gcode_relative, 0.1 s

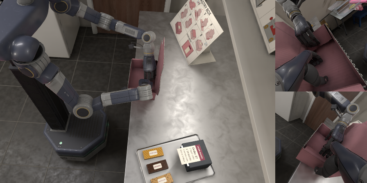R 530 -78 44, -1 9 -100, 2 100 9, 46, tips 15 16 125, 21 77 126, 4 77 125, -12 77 121, -27 80 109. L 551 65 17, 0 0 -100, -13 99 0, 51, tips 15 -14 124, 21 -80 125, 4 -79 125, -12 -80 121, -28 -82 109. Base. Camera 530 -801 1130, -2 56 -83, 100 6 2

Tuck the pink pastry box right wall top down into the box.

T1 G91 G1 X-0.3 Y-0.5 Z-0.1 A0.0 B0.0 C0.0 S44.2
T1 M100 (thumb) -0.1 2.9 0.0
T1 M100 (ring) 0.0 -2.4 0.0
T1 M100 (little) 0.0 -2.4 0.0
T2 G91 G1 X0.0 Y0.0 Z0.0 A0.0 B0.0 C0.0 S51.3
T2 M100 (index) -0.3 1.2 0.4
